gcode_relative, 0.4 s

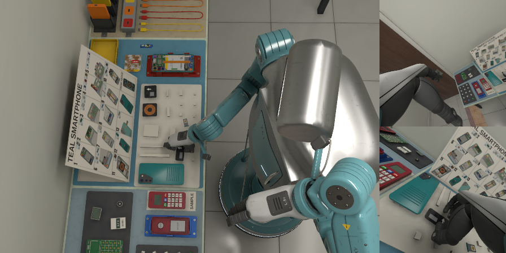R 379 -134 840, 4 11 -99, 93 -37 0, 17, tips 17 24 106, 17 69 108, 6 44 74. L 256 198 1483, 0 0 -100, -100 0 0, 96, tips 15 12 123, 21 -106 124, 4 -106 125. Base. Camera 387 268 2296, -4 -32 -95, -97 24 -4

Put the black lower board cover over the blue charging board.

T1 G91 G1 X0.2 Y0.6 Z-12.8 A0.0 B0.0 C0.0 S17.4
